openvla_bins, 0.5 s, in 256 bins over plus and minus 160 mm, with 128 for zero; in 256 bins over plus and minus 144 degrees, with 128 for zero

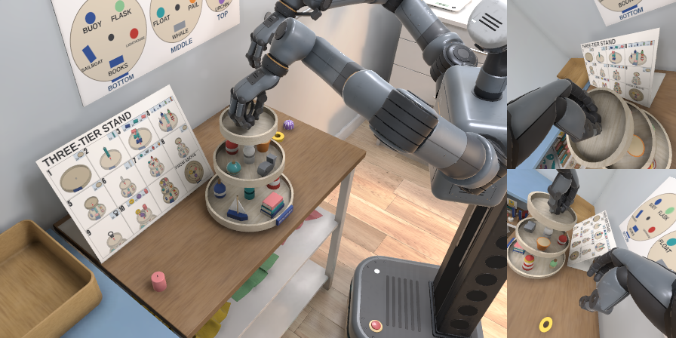R 40 -299 1307, 0 73 68, -88 32 -34, 42, tips 17 18 124, 26 76 125, 6 76 125, -13 40 67. L -13 -128 1134, 1 74 68, 91 -28 29, 22, tips 18 -27 123, 25 -64 125, 6 -66 125, -14 -60 121. Base. Camera 970, 0 -74 -68

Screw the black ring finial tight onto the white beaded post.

128 128 128 128 128 128 111 128 128 128 128 128 128 128 128 128 128 128 128 129 128 128 128 168 165 17 128 124 126 128 129 128 128 129 127 128 128 128 128 128 128
